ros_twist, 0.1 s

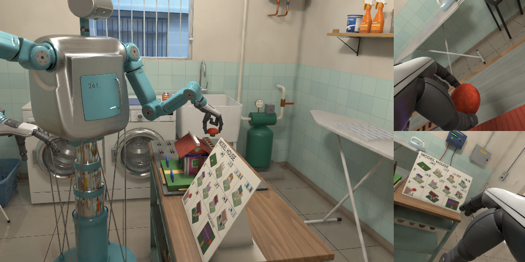R 337 -431 1080, 16 36 -92, 88 38 30, 96, tips 15 -12 123, 21 106 124, 4 106 125. L 465 370 1007, 0 1 -100, -55 -83 -1, 34, tips 15 -15 124, 16 -83 126, 6 -45 63. Base. Camera 1279 -980 1450, -53 80 -27, 83 56 4

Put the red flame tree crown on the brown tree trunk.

right_twist: {linear: {x: 0.000, y: 0.000, z: 0.000}, angular: {x: 0.00, y: 0.00, z: 0.00}}
right_gripper: {position: 0.096}
right_thumb: {thumb_x: 0.000, thumb_y: 0.000, thumb_z: 0.000}
right_index: {index_x: 0.000, index_y: 0.000, index_z: 0.000}
right_middle: {middle_x: 0.000, middle_y: 0.000, middle_z: 0.000}
left_twist: {linear: {x: 0.070, y: -0.214, z: 0.074}, angular: {x: -0.05, y: 0.00, z: -0.33}}
left_gripper: {position: 0.019}
left_thumb: {thumb_x: 0.000, thumb_y: 0.000, thumb_z: 0.000}
left_index: {index_x: 0.000, index_y: 0.000, index_z: 0.000}
left_middle: {middle_x: 0.000, middle_y: 0.000, middle_z: 0.000}
cmd_vel: {linear: {x: 0.000, y: 0.000}, angular: {z: 0.00}}
